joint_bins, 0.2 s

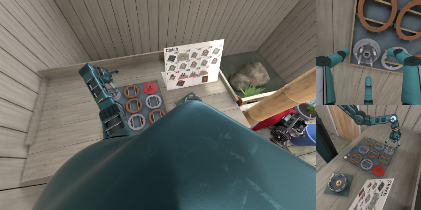R joints 19 44 60 -24 -72 -142, 614 -226 107, -1 0 -100, -56 83 1, 101, tips 0 -59 152, 51 29 152, -51 29 152. Torso joints 721. Base. Head -53 63. Camera 69 -50 776, 28 -36 -89, -79 -61 0

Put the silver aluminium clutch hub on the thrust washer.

126 132 112 127 139 132 175 128 128 128 128 128 128 128 128 128 128 128 128 128 128 128
